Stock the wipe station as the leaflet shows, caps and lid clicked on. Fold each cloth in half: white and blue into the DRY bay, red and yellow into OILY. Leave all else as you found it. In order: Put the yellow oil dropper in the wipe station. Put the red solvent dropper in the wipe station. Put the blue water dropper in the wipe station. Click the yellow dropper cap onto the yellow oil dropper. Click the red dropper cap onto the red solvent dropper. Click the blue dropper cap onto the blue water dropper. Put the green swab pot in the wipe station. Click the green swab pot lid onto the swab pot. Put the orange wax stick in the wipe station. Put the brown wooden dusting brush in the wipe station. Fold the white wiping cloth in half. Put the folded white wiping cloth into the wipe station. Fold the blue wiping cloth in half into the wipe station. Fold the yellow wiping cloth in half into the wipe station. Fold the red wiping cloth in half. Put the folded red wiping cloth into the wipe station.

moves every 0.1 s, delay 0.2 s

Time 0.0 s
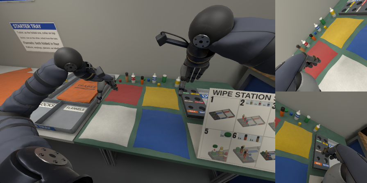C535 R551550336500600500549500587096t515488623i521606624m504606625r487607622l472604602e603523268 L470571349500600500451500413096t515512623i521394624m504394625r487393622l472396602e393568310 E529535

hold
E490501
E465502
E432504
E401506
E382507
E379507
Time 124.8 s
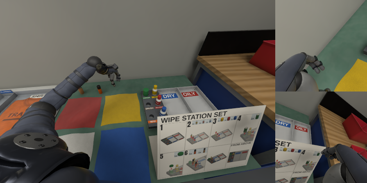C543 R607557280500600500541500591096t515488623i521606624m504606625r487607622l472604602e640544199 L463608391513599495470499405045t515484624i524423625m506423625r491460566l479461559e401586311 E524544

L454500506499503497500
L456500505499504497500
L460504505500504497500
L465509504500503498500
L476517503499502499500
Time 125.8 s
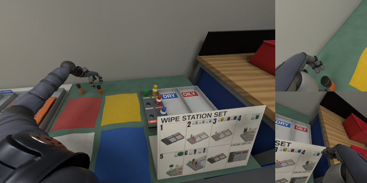C543 R607557280500600500541500591096t515488623i521606624m504606625r487607622l472604602e640544199 L431618395519598492462500408045t515484624i524423625m506423625r491460566l479461559e392581301 E524544

hold
L501502500
hold
L500500500
Lt500496500i500504500m500504500
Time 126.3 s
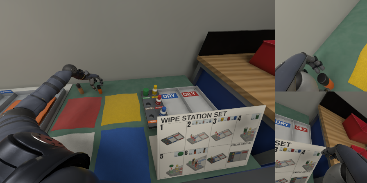C543 R607557280500600500541500591096t515488623i521606624m504606625r487607622l472604602e640544199 L432623395519598492462500408045t515484624i524423625m506423625r491460566l479461559e392584301 E524544

Lt500495500m500505500
Lt500495500i500504500
Lt500495500i500504500m500505500
Lt500496500i500504500m500505500
Lt500496500i500504500
Lt500495500i500504500m500505500
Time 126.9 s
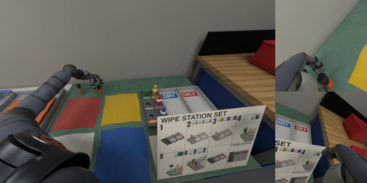C543 R607557280500600500541500591096t515488623i521606624m504606625r487607622l472604602e640544199 L431623395519598492462500408032t515477625i524429625m506430625r491460566l479461559e392584301 E524544

Lt500495500i500504500m500505500
Lt500495500i500504500
Lt500495500i500504500m500505500
Lt499500500i500504500m501500500
Li500504500
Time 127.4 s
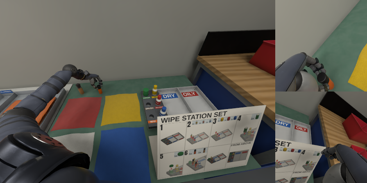C543 R607557280500600500541500591096t515488623i521606624m504606625r487607622l472604602e640544199 L431623395519598492462500408021t516472625i524435625m506436625r491460566l479461559e392584301 E524544

Lt500494498i500501500m500502499
Lt501486496i499502499m499506498r499500497l500500498
Lt502487497m499505498
Lt501487497i499505498m500506498r500500497l500500497
Lt501488497i499506498m500507498r500500497
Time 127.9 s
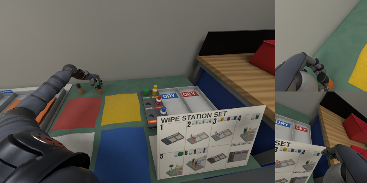C543 R607557280500600500541500591096t515488623i521606624m504606625r487607622l472604602e640544199 L431623395519598492462500408019t515470624i524436625m506436625r490460564l479460558e392584301 E524544

Ll501499498
Lr500500497l501499498
L500499500r500500497l501499498
L500494500
L500487500r500499497l500500498
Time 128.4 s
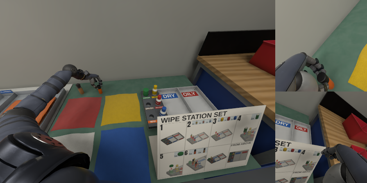C543 R607557280500600500541500591096t515488623i521606624m504606625r487607622l472604602e640544199 L431623395519598492462500408019t516470624i523436625m506436626r490460560l479459554e392584301 E524544

L501480499
L504475498r500499498l500500498
L512475493500501500500
L522479487500502500500m500507497r499499499l500499499
L530487481500503500500
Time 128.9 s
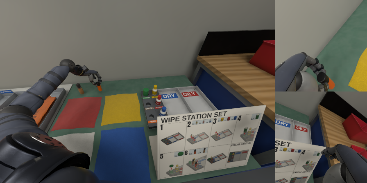C543 R607557280500600500541500591096t515488623i521606624m504606625r487607622l472604602e640544199 L434612394519598492461500408019t516470624i523436625m506436626r490459557l479459552e391579301 E524544

L536495477500503500500t500487497r500499499
L539499476500503500500t501486496i499507498m500508497r500499499
L539500477500504499500t501484495
L539500477499504499500t501483495i499508498m500509496r500499499
L539499477499503500500
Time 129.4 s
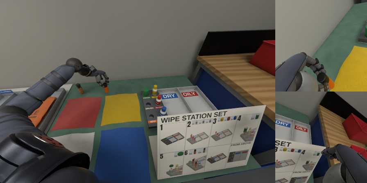C543 R607557280500600500541500591096t515488623i521606624m504606625r487607622l472604602e640544199 L453609382518598491456500410018t515470624i523436625m506437625r490458556l478458551e390579300 E524544

L538499477500503500500
L538499476500504499500
L539499476500504499500
L539499477500504500500
L539499477500504500500
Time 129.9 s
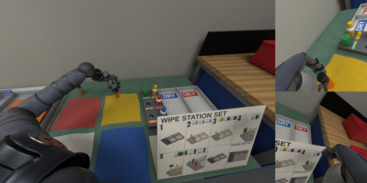C543 R607557280500600500541500591096t515488623i521606624m504606625r487607622l472604602e640544199 L475608369518598490450500413018t515470624i524436625m507437625r490457556l478458551e394584304 E524544

L539499476500503500500
L538499476499503500500
L538499477499504499500
L539499477500504499500
L539500476500503500500
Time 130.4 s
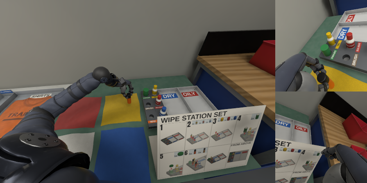C543 R607557280500600500541500591096t515488623i521606624m504606625r487607622l472604602e640544199 L496608356517598488444500417018t515470624i524436625m507437625r490457556l478458551e406593311 E524544

L538499476500503500500
L537499477500504500500
L534499479500504500500
L530500482500503500500
L527501484500502500500
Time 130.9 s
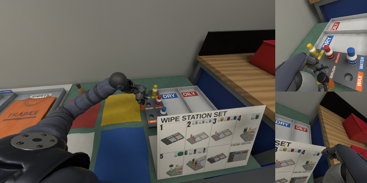C543 R607557280500600500541500591096t515488623i521606624m504606625r487607622l472604602e640544199 L517608343516598487439500421018t515470624i524436625m507437625r490457556l478458551e424601318 E524544

L523503486500502500500
L515508490
L509512494
L504513497
L500510499
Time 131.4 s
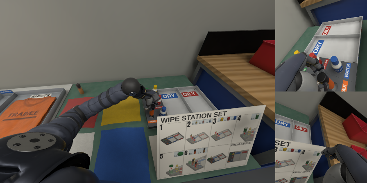C543 R607557280500600500541500591096t515488623i521606624m504606625r487607622l472604602e640544199 L527611337516598487437500422018t515470624i524436625m507437625r490457556l478458551e434605320 E524544

L499506500
hold
hold
hold
hold
L499501500
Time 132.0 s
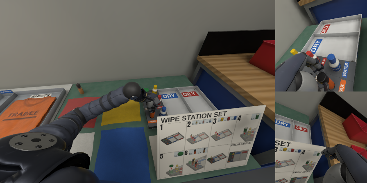C543 R607557280500600500541500591096t515488623i521606624m504606625r487607622l472604602e640544199 L528614336516598487437500422018t515470624i524436625m507437625r490457556l478458551e433606318 E524544

L498503500
L499504500
L500505500
L500506500
L500506500
L500505500
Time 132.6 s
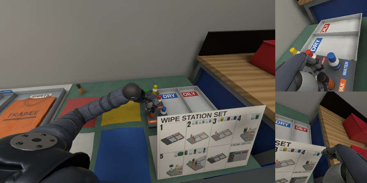C543 R607557280500600500541500591096t515488623i521606624m504606625r487607622l472604602e640544199 L527616336516598487437500422018t515470624i524436625m507437625r490457556l478458551e432607317 E524544

L500505500
L500506500
L500506499
L500505499
L500505500
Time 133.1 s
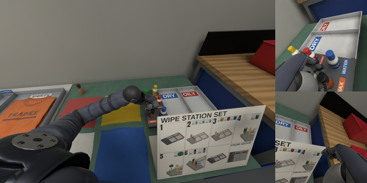C543 R607557280500600500541500591096t515488623i521606624m504606625r487607622l472604602e640544199 L527620336516598487437500422018t515470624i524436625m507437625r490457556l478458551e431608316 E524544

L499505500
L499504500
L500502500
hold
hold
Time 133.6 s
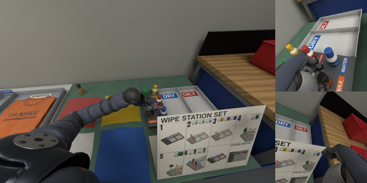C543 R607557280500600500541500591096t515488623i521606624m504606625r487607622l472604602e640544199 L527622336516598487437500422018t516470624i524437625m507437625r490457556l478458551e431608315 E524544

Lt500492498i499504499m499505498
Lt499500500i500501500m500501500
Lt500501500i500498500m500498500
Lt500502500i500497500m501497500
Lt500503500i500496500m500496500
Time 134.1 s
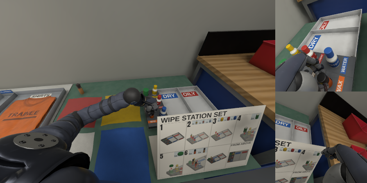C543 R607557280500600500541500591096t515488623i521606624m504606625r487607622l472604602e640544199 L527622336516598487437500422021t515472625i524436625m507436625r490457556l478458551e431608315 E524544

Lt500508500i500492500m500492500r500501502l500501501
Lt500508500m500492500r500503503l500502504
Li500494500m500494500r500502506l500501503
Lr500501504l501501505
Lr500500503l501501504
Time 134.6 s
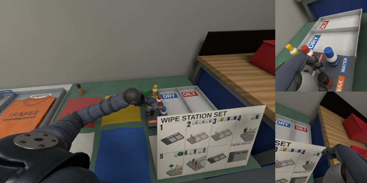C543 R607557280500600500541500591096t515488623i521606624m504606625r487607622l472604602e640544199 L527622336516598487437500422038t515480625i524427625m507427625r490460559l478460554e431608315 E524544

Lr500499504l501501504
Ll500500502
Lr500500502l500500502
Lr500500502
Lr500501501
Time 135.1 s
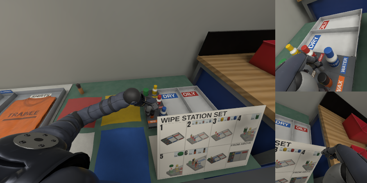C543 R607557280500600500541500591096t515488623i521606624m504606625r487607622l472604602e640544199 L527622336516598487437500422040t515481625i524426625m507426625r490460566l479461560e431608315 E524544

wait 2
L500494500t500506500i500494500m500493500
L500487500
L499479500
L497474501
L487475506500499501500
L475479511500498501500
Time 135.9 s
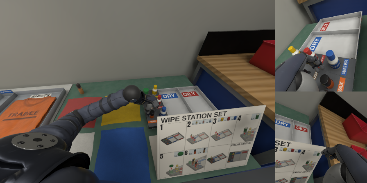C543 R607557280500600500541500591096t515488623i521606624m504606625r487607622l472604602e640544199 L527615336516598487437500422051t515486625i524420625m507419625r490460566l479461560e432606318 E524544

L465487515501497501500
L459495517501497502500
L456499518501497502500
L457499519501497502500
L458498518501496502500
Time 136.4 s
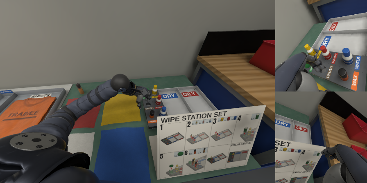C543 R607557280500600500541500591096t515488623i521606624m504606625r487607622l472604602e640544199 L510608344514598489441499420052t515487625i524420625m507419625r490460566l479461560e416598316 E524544

L458498518501496502500
L457499518501497502500
L457499519501497502500
L457498519501496502500
L457498519501496502500
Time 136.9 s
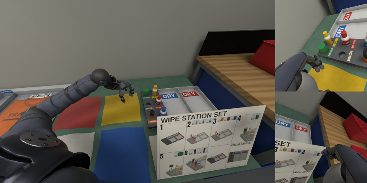C543 R607557280500600500541500591096t515488623i521606624m504606625r487607622l472604602e640544199 L486607354512599492446499416052t515487625i524420625m507419625r490460566l479461560e396585306 E524544

L457498518501496502500e476467480
L457498518501496502500e481474481
L458499518501497502500e488492482
L458499518501497502500
L457498519501496502500
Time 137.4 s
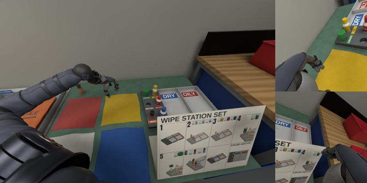C543 R607557280500600500541500591096t515488623i521606624m504606625r487607622l472604602e640544199 L462606365509599494452499412052t515487625i524420625m507419625r490460566l479461560e385572295 E524544

L456499519500496502500
L457499518500496502500
L458498518501496502500
L458498518501497503500
L458499518501497503500
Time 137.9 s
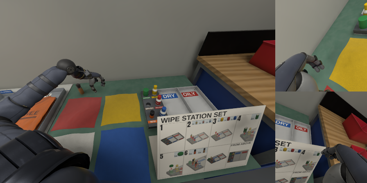C543 R607557280500600500541500591096t515488623i521606624m504606625r487607622l472604602e640544199 L439605375507600496458499409052t515487625i524420625m507419625r490460566l479461560e384578290 E524544

L458499518501496502500
L457498519501496502500
L457498519501496503500
L458498518502496502500e498488505
L459501518502496502500
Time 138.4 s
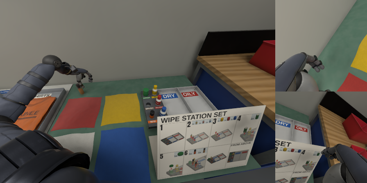C543 R607557280500600500541500591096t515488623i521606624m504606625r487607622l472604602e640544199 L415604385503600498465499406052t515487625i524420625m507419625r490460566l479461560e384577291 E524544

L462507516501496503500
L472518512
L484529507
L493532503
L499529501
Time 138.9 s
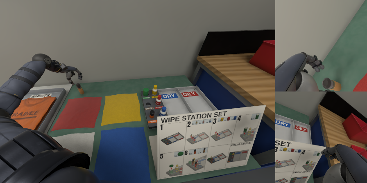C543 R607557280500600500541500591096t515488623i521606624m504606625r487607622l472604602e640544199 L396610394500600499470499405052t515487625i524420625m507419625r490460566l479461560e384573293 E524544

L501524500
L500519500
L500515500
L500511500
L500506499
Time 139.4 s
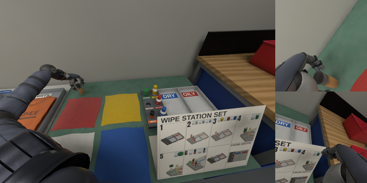C543 R607557280500600500541500591096t515488623i521606624m504606625r487607622l472604602e640544199 L395623394500600499470499405052t515487625i524420625m507419625r490460566l479461560e386579293 E524544

hold
hold
Lt500494500i500504500m500504500
Lt500493500i500505500m500505500
Lt500493500i500505500m500505500
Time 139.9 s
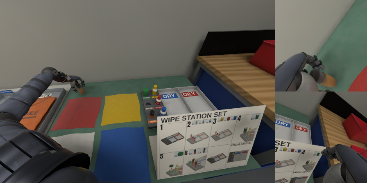C543 R607557280500600500541500591096t515488623i521606624m504606625r487607622l472604602e640544199 L395626394500600500470500405051t515486625i524420625m507420625r490460566l479461560e386579293 E524544

Lt500495500i500505500m500505500
Lt500496500i500505500m500505500
Lt500496500i500505500m500505500
Lt500495500i500505500m500505500
Lt500495500i500505500m500505500
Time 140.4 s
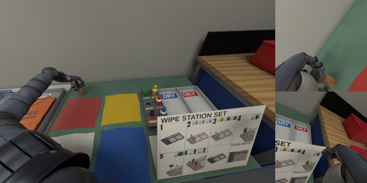C543 R607557280500600500541500591096t515488623i521606624m504606625r487607622l472604602e640544199 L395626394500600500470500405034t515477625i524429625m507428625r490460566l479461560e386579293 E524544

Lt500495500i500505500m500505500
Lt500494500i500505500m500505500
Lt500498499i500501500m500501500
Lt500492498i499503499m499503499l500500499
Lt501485495i499506498m499506497r500500497l501500497
Lt501481494i499508497m499508496
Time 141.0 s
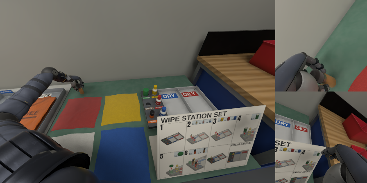C543 R607557280500600500541500591096t515488623i521606624m504606625r487607622l472604602e640544199 L395625394500600500470500405025t515474625i524433626m507433626r490460566l479461560e386579293 E524544

Lm500508497r500500497
Li499510497m500508497r500500497l501500497
hold
Lt502484495r500500497
Lr500500497l500500498
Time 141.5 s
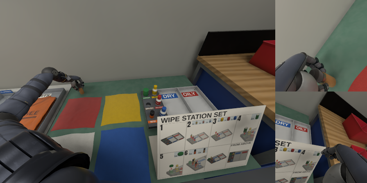C543 R607557280500600500541500591096t515488623i521606624m504606625r487607622l472604602e640544199 L395626394500600500470500405022t515471624i524434625m506433625r490460562l479461556e386579293 E524544

L500499500
L500494500
L500487500r499499498l500499498
L502480499
L505475498
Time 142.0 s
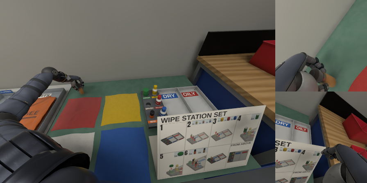C543 R607557280500600500541500591096t515488623i521606624m504606625r487607622l472604602e640544199 L395624394500600500470500405022t515471624i525434625m506434625r491460558l479461553e386578293 E524544

L514475495
L525479491r500498499l500499499
L534487488
L541495486e498503493
L544499486e499502496
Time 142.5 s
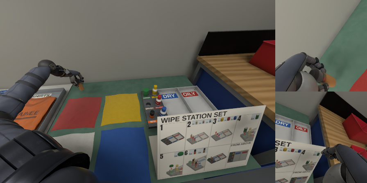C543 R607557280500600500541500591096t515488623i521606624m504606625r487607622l472604602e640544199 L403612391500600500470500405022t515471624i525434625m506434625r490459556l479459551e384577291 E524544

L544499486e499501497
L543499485e500500500
L543500485e500496503
L543499486e500492506
L544499486e500488509
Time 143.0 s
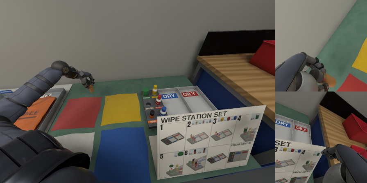C543 R607557280500600500541500591096t515488623i521606624m504606625r487607622l472604602e640544199 L427611383499600500470500405022t515471624i525434625m506434625r490458556l478459551e384576290 E524544

L544498486e500482512
L544499485
L543500485e508498517
L542499485
L544499486
